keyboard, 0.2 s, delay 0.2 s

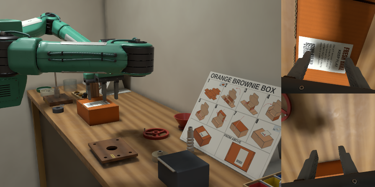R -137 360 1378, -1 100 1, -90 0 -43, 40. L -222 409 1588, 1 100 -1, 90 0 43, 66. Base. Camera 521, -1 24 97, 100 3 0

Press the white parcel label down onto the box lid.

R> a1 L> a1 f3
